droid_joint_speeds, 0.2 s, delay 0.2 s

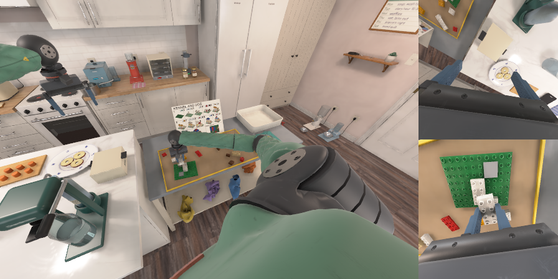R joints 30 49 -47 103 54 -90 60, 695 -346 82, 0 0 -100, 35 94 0, 30. L joints 97 18 -89 76 -84 95 -122, 899 -36 533, 0 0 -100, 0 100 0, 110. Torso joints 865. Camera 126 -63 849, 52 -51 -69, -70 -71 1

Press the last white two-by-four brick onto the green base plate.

[-0.02, -0.11, -0.02, -0.05, -0.09, -0.03, 0.23, 1.00, 0.00, 0.00, 0.00, 0.00, 0.00, 0.00, 0.00, 0.00, 0.000]
